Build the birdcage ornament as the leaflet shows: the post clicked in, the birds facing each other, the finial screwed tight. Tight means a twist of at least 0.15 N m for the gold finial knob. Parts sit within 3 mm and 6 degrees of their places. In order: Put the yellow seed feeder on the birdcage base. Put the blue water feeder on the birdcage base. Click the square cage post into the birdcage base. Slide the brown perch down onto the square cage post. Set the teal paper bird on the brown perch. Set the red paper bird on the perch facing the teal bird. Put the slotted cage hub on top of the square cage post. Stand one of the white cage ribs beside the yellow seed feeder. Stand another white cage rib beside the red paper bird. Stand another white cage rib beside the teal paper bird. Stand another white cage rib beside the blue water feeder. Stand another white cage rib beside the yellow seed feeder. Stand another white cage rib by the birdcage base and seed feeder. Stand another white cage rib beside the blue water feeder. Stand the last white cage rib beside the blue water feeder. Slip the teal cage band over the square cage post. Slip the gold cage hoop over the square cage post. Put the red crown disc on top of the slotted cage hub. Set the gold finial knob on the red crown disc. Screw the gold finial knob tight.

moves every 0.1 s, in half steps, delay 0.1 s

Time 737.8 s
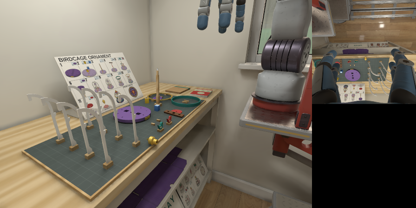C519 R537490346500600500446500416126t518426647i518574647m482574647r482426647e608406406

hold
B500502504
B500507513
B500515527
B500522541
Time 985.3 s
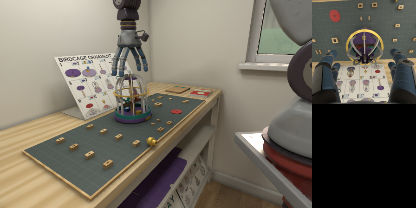C519 R477523426499600500444500417125t519429647i518570647m482571647r482429647e543420370

R591486518500510500500t500510500i500490500m500490500r500510500
R605490520501510498500t500508500i500490500m500490500r500510500
R607506521501510498500t500506500i500490500m500489500r500511500
R597530520501512498500t500505500i500490500m500489500r500511500
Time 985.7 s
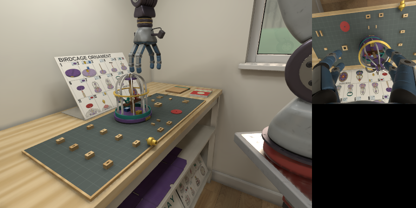C519 R494520429499600500439500421102t519441647i518559647m482559647r482441647e553415368

R581558517501512498500t500506500i500490500m500489500r500511500
R563584513501512498500t500507499i500490498m500489496r500511496
R553602510498512499500t500508500i500490494m500489492r500511492
R550608509500512500500t500508500i500489490m500489488r500511488
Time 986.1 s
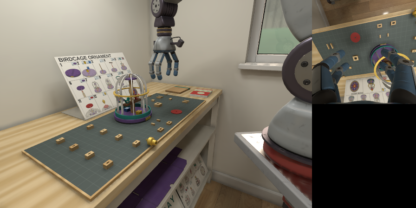C519 R512531433500600500433500426083t519448647i518547647m482545646r482454646e559414370

R545606510501510498500t500508496i500490487m500490487r500510487
R539596508501510498500t500508492i500496493m500496493r500504493
R532578506500508500500t500508489i500496493m500497495r500503495
R524552503502506501500t500506492
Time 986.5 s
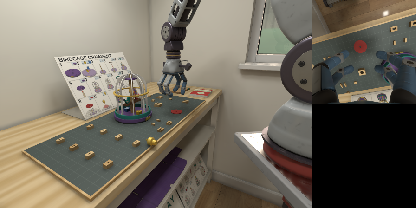C519 R522555435500600500427500432058t519460641i518534634m482532632r482468632e555421383

R512530502m500499499
Rt500503496
R502502501t500503496
Rt500503499i500497499m500498499r500502499
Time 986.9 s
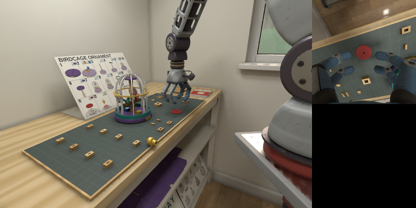C519 R524560436500600500425500433050t519465634i518532631m482531631r482469630e555423385

R500500500t500504501i500492498m500492498r500507498
R500504500t500501498i500501500m500501500r500499500
R500514500498500499500t500500498i500502501m500502501
R500528500t500499498i500504501
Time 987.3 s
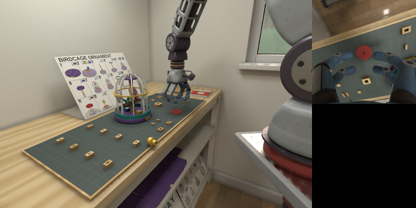C519 R524560436500600501425500433042t519469633i518527629m482527630r482473629e555423385

R498544499r500498501
R498550499m500501500
R500550500
R502536501
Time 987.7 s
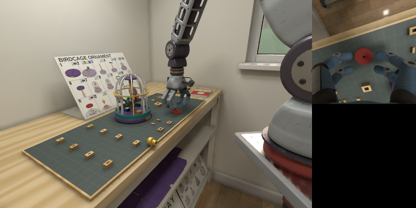C519 R524570436500600500425500433046t519468631i518531630m482531631r482468631e551428392

R500522500
R500510500
hold
Rt500501500i500498500m500498500r500502500
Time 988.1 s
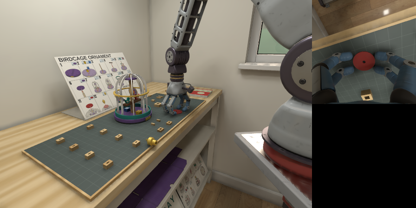C519 R524574436500600500425500433047t519468631i518531630m482531630r482468630e550430393

Rt500504500i500495500m500495500r500505500
Rt500508500i500491500m500491500r500509500
Rt500506500i500495500m500495500r500510500
Rt500504500i500495500m500495500r500505500
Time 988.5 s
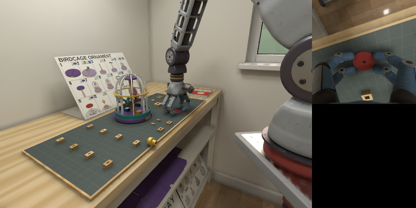C519 R524574436500600500425500433036t519474631i518526630m482526630r482473630e550430393

Rt500502500i500500501m500499501r500500501
Rm500500501r500499500
Rt500498499i500498499m500498499r500502499
Rt500500498i500494498m500495498r500506498
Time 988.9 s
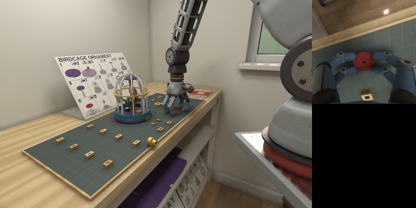C519 R524574436500600500426500433033t519476631i518525631m482525630r482475630e550430393

Rm500494498
hold
R500502500
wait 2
R500500500
R500494500
R494480498
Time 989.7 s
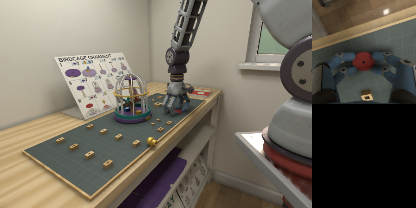C519 R524574436500600500426500433033t519475630i518524630m482525630r482475630e550430393

R486460498500498500500
R475434494500496500500
R463410492500494500500
R453394489500492500500
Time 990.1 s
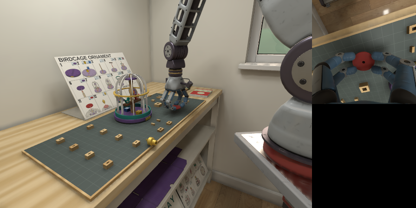C519 R522566435500600500426500432033t519475630i518524630m482524630r482475630e551426388

R450386491499490502500
R449382490499490502500
R449382490499492502500
R447384488500492500500
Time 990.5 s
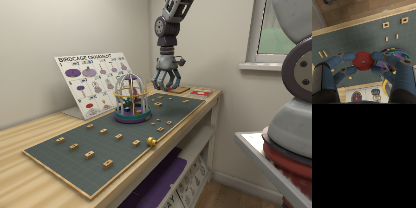C519 R510540433499600500431500427033t519475630i518524630m482524630r482475630e556416373

R447384488500490500500
R445388489499490502500
R441396488499490502500
R431424487499490502500
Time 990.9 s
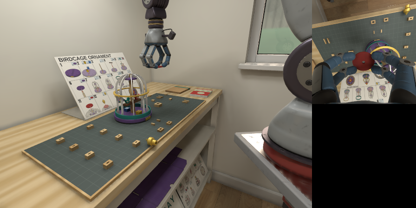C519 R501519431499600501436500423033t519475630i518524630m482524630r482475630e557413366

R421456484499490502500
R417506484499492502500
R421546484500492500500
R439568487502492501500
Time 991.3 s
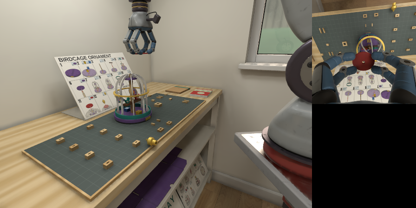C519 R485509427498600500441499419033t519475630i518524630m482524630r482475630e552415365

R461568492501494503500
R480550496
R492530500
R498510499
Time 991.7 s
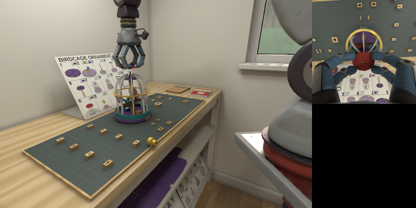C519 R476522425498600501444499417033t519475630i518524630m482524630r482475630e544419369

hold
hold
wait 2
R500502500
R499506502t500501500
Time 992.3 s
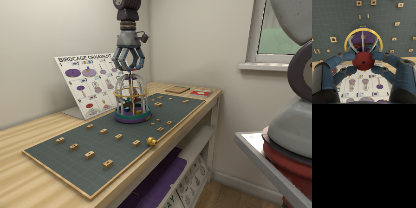C519 R475523425497600501444499417033t519475630i518524630m482524630r482475630e543420369

R499510502
R500510500
R500510500
R498512499
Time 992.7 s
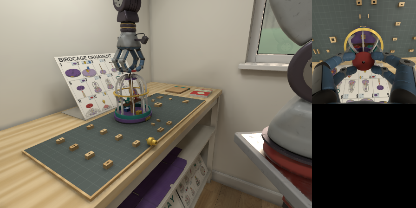C519 R475525425497600501444499417033t519475630i518524630m482524630r482475630e543420370

R500512500
R500508500
R500504500
hold
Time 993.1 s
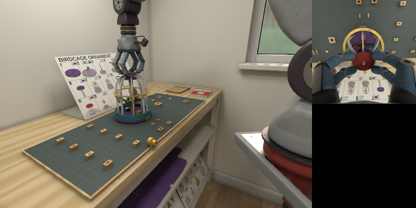C519 R475527425497600501444499417033t519475630i518524630m482524630r482475631e542421370

hold
Ri500498499m500498499r500503499
Rt500500499i500499500m500499500r500501500
Rt500499500i500501500m500501500r500499500
hold
Rt500498500i500502500m500502500r500498500
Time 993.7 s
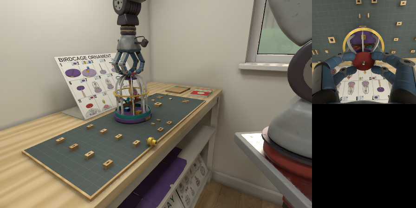C519 R475527425497600501444499417033t519474630i518524630m482524631r482475631e542421370

Rt500498500i500502500m500502500r500498500
Rt500495500i500506500m500506500r500495500
Ri500506500
Rt500497501
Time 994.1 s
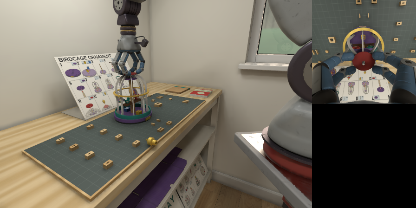C519 R475527425497600501444499417041t519471630i518528630m482528631r482471631e542421370

Rm500502500r500498500
hold
hold
R500492500
R501482498500502500500i500499500m500499500r500501500
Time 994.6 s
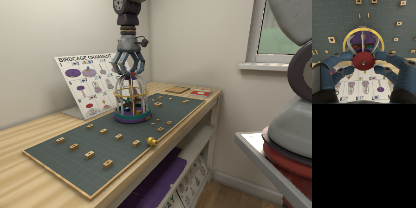C519 R475527425497600501444499417046t519469631i518531630m482531631r482469631e542421370

R504470489501514498500t500501500i500497499m500497499r500503499
R508464475501530498500t500504499i500492498m500492498r500508498
R514464456499556496500t500502500i500498500m500498500r500502500
R519470439498578493500t500503499i500496499m500496499r500504499
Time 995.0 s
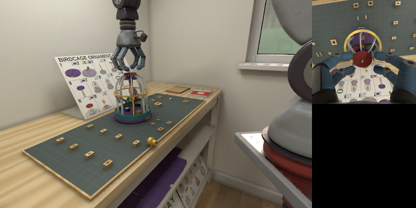C519 R476522423498600502436500423042t519470631i518528630m482528630r482471630e544419368

R521484425499592491500t500501500i500502501m500502501r500498501
R525498422497600491500r500499501
R524516424496604492500
R522532429494606494500
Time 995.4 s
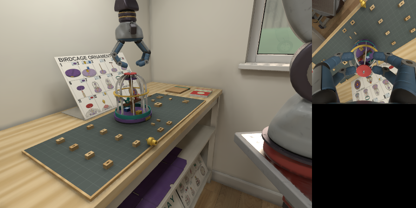C519 R481518409504600500403503475039t519472630i518527630m482527630r482473630e549414359

R520550435493606496500
R518562443490606497500
R517568445490604497500
R519568445490604499500
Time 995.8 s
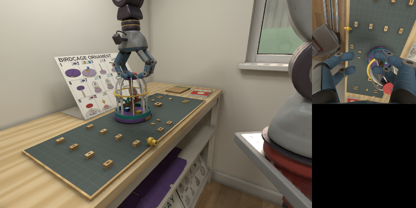C519 R485527395504600492412507547040t519472630i518528630m482528630r482472631e550413357

R520568443491606501500
R520568443492606504500
R520570443492604504500
R522568444492604504500
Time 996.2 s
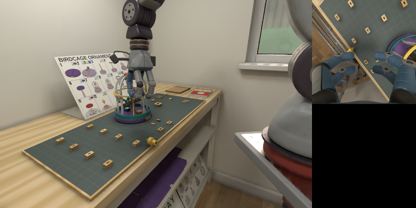C519 R488542383495599486468512594040t519472630i518528630m482528630r482472631e549413356

R519562447494596506500
R517554453496584507500
R513540466498562506500
R508526480499540502500
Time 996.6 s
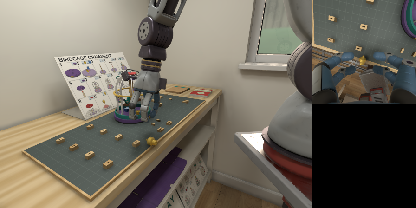C519 R492555372482598489534516593040t519472630i518528630m482528630r482472631e548413354

R503512490499520502500
hold
hold
hold
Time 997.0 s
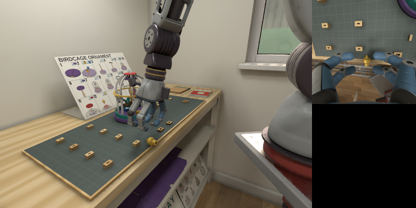C519 R493558370479597493551517584040t519472630i518528630m482528630r482472631e547413354

R500508500
R500518500
R500534500
R499544502498502499500
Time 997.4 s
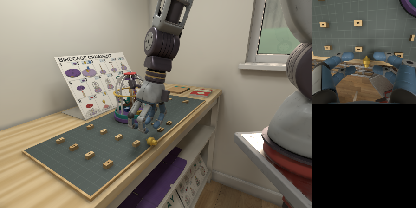C519 R493561370479597493551517584040t519472630i518528630m482528630r482472631e545414354

R499546502
R499538502
R500526500
R500514500
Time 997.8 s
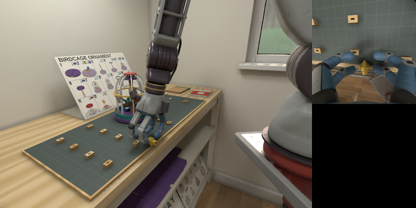C519 R493569370479598492551518584040t519472630i518528630m482528630r482472631e537419359

R500506500
hold
hold
Rt500502500i500499500m500499500r500502500
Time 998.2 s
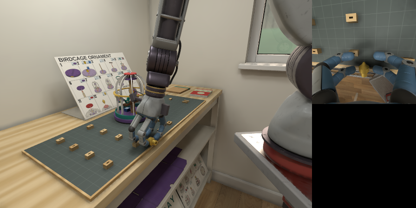C519 R493571370479598492551518584040t519472630i518528630m482528630r482472631e535420360

Rt500506500i500495500m500495500r500505500
Rt500509500i500492500m500492500r500509500
Rt500510500i500489500m500489500r500511500
Rt500498500i500499500m500499500r500502499
Rt500500499i500496498m500496498r500504497
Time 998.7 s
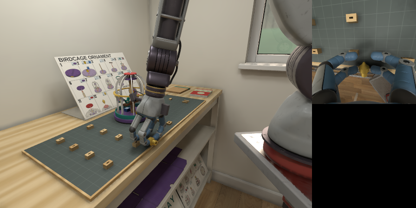C519 R493571370479597492551518584024t519481630i518521630m482521630r482480631e535420360

Rt500501498i500494497m500493496r500507496
Rt500505497i500492496m500491495r500509496
Rt500506498i500492497m500490496r500510497
hold
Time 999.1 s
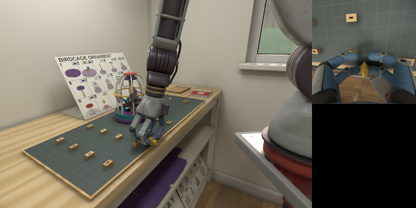C519 R493571370479597492551518584017t519482629i518515628m482519629r482482629e535420360

hold
Rr500510496
Ri500499500
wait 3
R500496500
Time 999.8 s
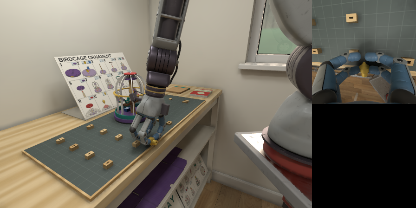C519 R493570370479598492551518584007t519486627i518510626m482519629r482482630e535420360

R500486500502496501500
R500466500505486504500
R501444498509472505500
R501416498514454509500
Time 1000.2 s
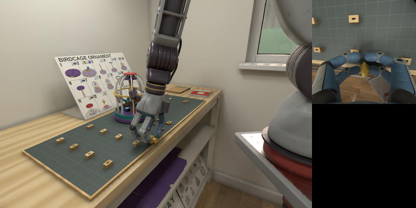C519 R493567370479597493548517586007t519486627i518510626m482519630r482483630e538418358

R500396500519436514500
R501384503519426521500
R501384504516424524500
R499398516510436528500
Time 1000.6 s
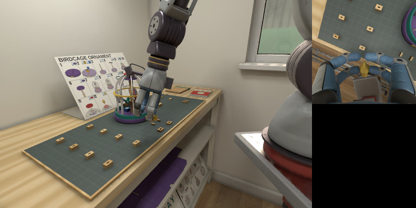C519 R493547370472596494507508599007t519486628i518510626m482519630r482483630e558409348

R493414529502448534500i500501501
R488434546496464541500r500509496
R482450564489480547500
R478462577484490552500
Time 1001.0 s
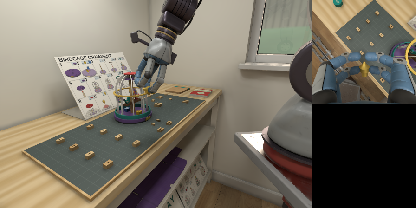C519 R491528375454587483468502595008t519486628i518510626m482519630r482483630e572405344

R473466594479494560500
R468466607477498568500
R467468618473502573500
R467466618473502573500m500491496
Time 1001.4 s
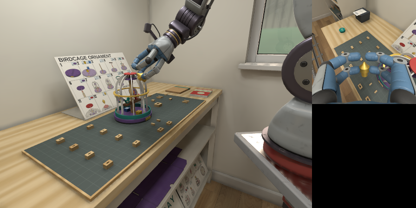C519 R485520393425558470463501593008t519486628i518510627m482519630r482483630e566410362

R466470615473500571500
R467474605475500568500
R473488586478500556500
R480498563482502543500
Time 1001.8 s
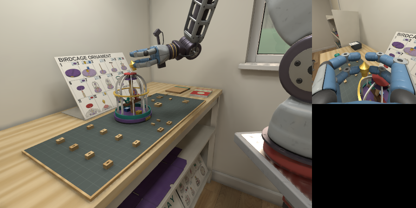C519 R478511416407510464463500593008t519486628i518510627m482518630r482483630e558426392

R487506534490500526500r500508496
R494510513494500513500
hold
R498504499
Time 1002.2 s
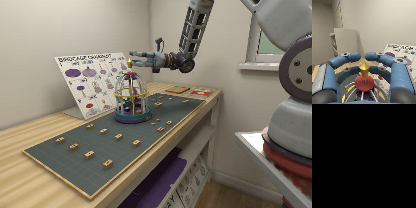C519 R475511425408487464464499593008t519486628i518510627m482519630r482483630e554437404

hold
hold
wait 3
R501500498497500501500
R501504498
